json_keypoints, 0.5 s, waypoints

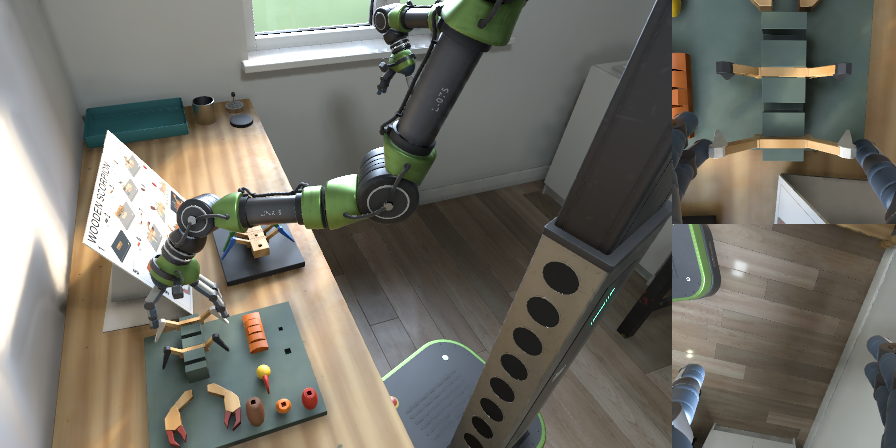R 646 -265 208, 0 0 -100, 100 0 0, 126, tips 0 -75 146, 12 74 147, -12 74 147. L 360 617 86, -20 8 -98, 41 91 -1, 118, tips 0 65 145, 12 -75 146, -12 -65 146. Base. Camera -266 764 851, 57 -49 -66, -63 -77 3
{"right": {"points": [646.3, -265.1, 327.7, 572.9, -265.2, 207.9, 719.0, -265.2, 207.5], "thumb": [0.0, -74.8, 145.6], "index": [11.5, 73.6, 146.7], "middle": [-11.5, 73.6, 146.7]}, "left": {"points": [383.6, 607.3, 203.6, 388.0, 679.4, 85.5, 331.2, 553.8, 87.2], "thumb": [0.0, 65.0, 145.2], "index": [11.5, -75.3, 145.8], "middle": [-11.5, -64.5, 146.1]}, "base": [0.0, 0.0, 0.000]}

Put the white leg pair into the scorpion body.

{"right": {"points": [646.1, -265.3, 327.7, 572.9, -265.2, 207.9, 719.0, -265.3, 207.6]}, "left": {"points": [387.3, 599.4, 254.3, 378.1, 664.0, 136.3, 346.1, 545.3, 137.9], "thumb": [0.0, 60.6, 146.2], "index": [11.5, -75.2, 145.9], "middle": [-11.5, -57.6, 147.4]}}
